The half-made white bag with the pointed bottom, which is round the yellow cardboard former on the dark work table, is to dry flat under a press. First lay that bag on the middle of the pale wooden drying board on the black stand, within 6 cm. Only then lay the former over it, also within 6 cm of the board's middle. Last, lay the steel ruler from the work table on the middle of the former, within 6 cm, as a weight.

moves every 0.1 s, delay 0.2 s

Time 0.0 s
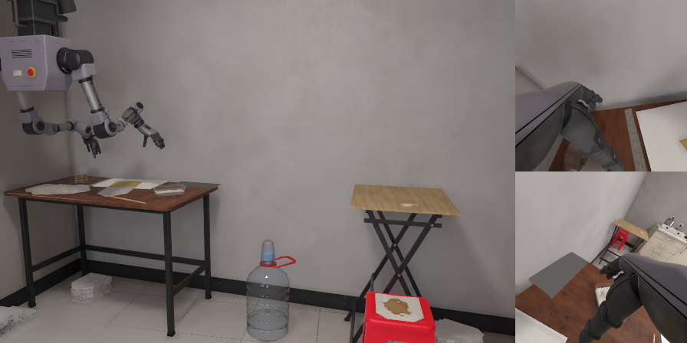C510 R348564868504597524598500482096t515488623i526605624m505606625r484606622l460602603e309533780 L238585930509599513516511402096t515512623i526395624m505394625r484394622l460398603e194533829

hold
R500497500 L500497500
R500490500e500491500 L500490500e500491500
R500482500e500482500 L500482500e500482500
R500477501e500478500 L500477501e500478500
R500479500e500480500 L500479500e500480500
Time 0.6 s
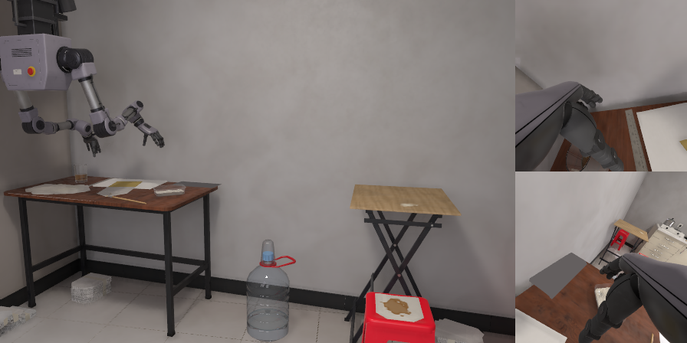C510 R348559868504597524598500482096t515488623i526605624m505606625r484606622l460602603e310529780 L238580930510599513516511402096t515512623i526395624m505394625r484394622l460398603e194529829

R500481500e500480500 L500482500e500480500
R500489500e499485499 L500490500e500484500
L500496500
hold
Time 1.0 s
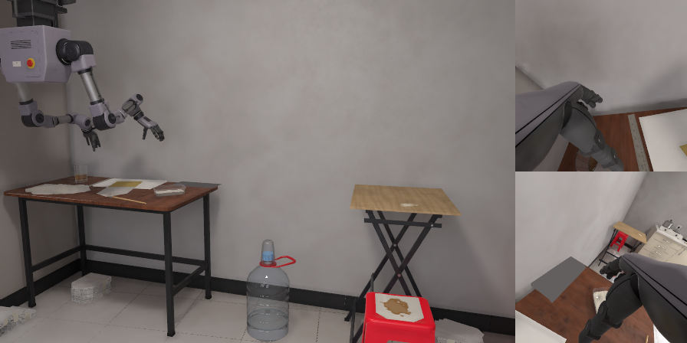C510 R348551868504597524598500482096t515488623i526605624m505606625r484606622l460602603e309521780 L238573930510599513516511402096t515512623i526395624m505394625r484394622l460398603e194521829

hold
hold
hold
Lt505497501i500497499m500499500
Lt534476501i501487494m500492499r500497499
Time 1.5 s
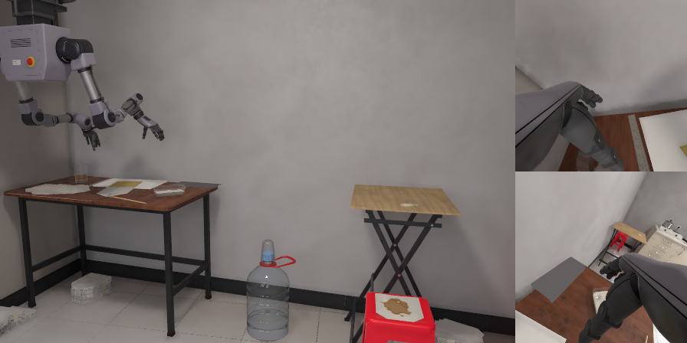C510 R348551868504597524598500482096t515488623i526605624m505606625r484606622l460602603e309521780 L238573930509599513516511402096t515512623i526395624m505394625r484394622l460398603e194520829

Lt556446489i502478488m500478495r499488496l499496497
Lt551421468i504469477m500466486r498476488l498492495
Lt512415454i503476480m500470484r497473484l497486488
Lt483437463i502488488m500482488l496484485
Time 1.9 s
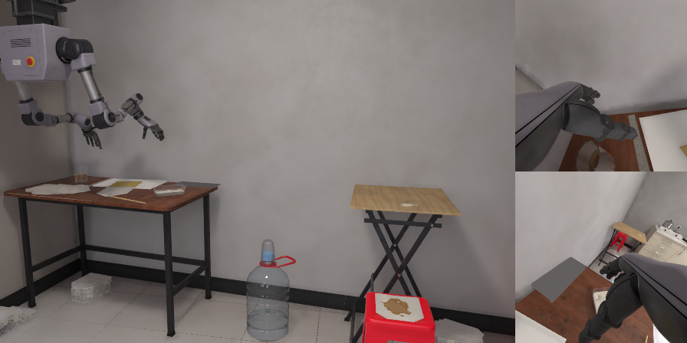C510 R348551868504597524598500482096t515488623i526605624m505606625r484606622l460602603e309521780 L238573930509599513516511402074t574460612i528372612m505370619r483380617l460396602e194520829

Li501495494m500491492r499488490l498489490
Lt487491497i500501501m500497497
Lt497506506i498521516m500519512r501506505l500499499
Lt495521512i494553526m500567517r504543520l505521513
